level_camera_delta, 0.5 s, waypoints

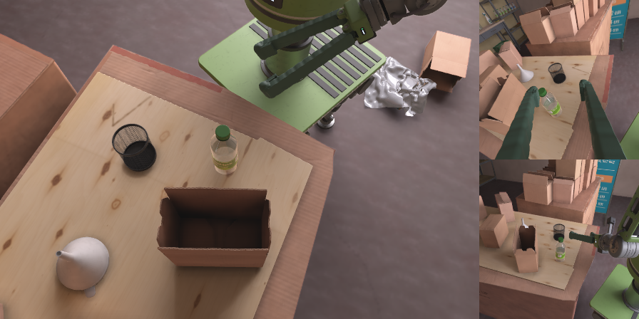R 56 649 498, -84 52 -16, -7 18 98, 97. Camera 929, 0 91 40, 100 0 0

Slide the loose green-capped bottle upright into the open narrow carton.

R444520425527473446467
